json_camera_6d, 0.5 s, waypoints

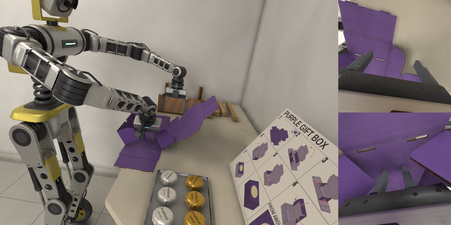R -93 112 962, -3 65 76, -99 -12 6, 36. L 24 -11 1149, -14 97 22, 99 16 -7, 108. Base. Camera 1311, 10 -93 -35
{"right": {"position": [-0.093, 0.112, 0.962], "rotation": [-0.130, 0.750, -0.649, -0.991, -0.121, 0.060], "gripper": 0.036}, "left": {"position": [0.024, -0.011, 1.149], "rotation": [0.100, -0.205, 0.974, 0.985, 0.155, -0.069], "gripper": 0.108}, "base": [0.000, 0.000, 0.000]}

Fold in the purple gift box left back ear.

{"right": {"position": [-0.095, 0.120, 0.966], "rotation": [-0.129, 0.744, -0.656, -0.991, -0.123, 0.056], "gripper": 0.036}, "left": {"position": [-0.014, 0.025, 1.159], "rotation": [0.110, -0.174, 0.978, 0.991, 0.090, -0.096], "gripper": 0.103}, "base": [0.000, 0.000, 0.000]}
